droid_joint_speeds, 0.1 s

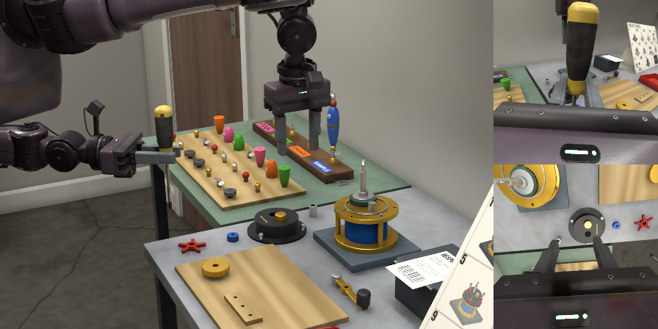R joints 111 60 -120 102 -76 7 66, 467 -329 180, 0 0 -100, -90 44 0, 53. L joints -19 20 -43 113 -14 4 0, 332 -137 161, 50 -87 0, -87 -50 0, 23. Torso joints 780. Base. Camera -629 -1207 693, 69 63 -36, 67 -75 -4

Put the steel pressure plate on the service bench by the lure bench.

[0.12, 0.10, 0.00, -0.49, -0.22, 0.12, -0.60, 0.70, 0.00, 0.00, 0.00, 0.00, 0.00, 0.00, 0.00, 1.00, 0.001, 0.000, 0.000, 0.00]
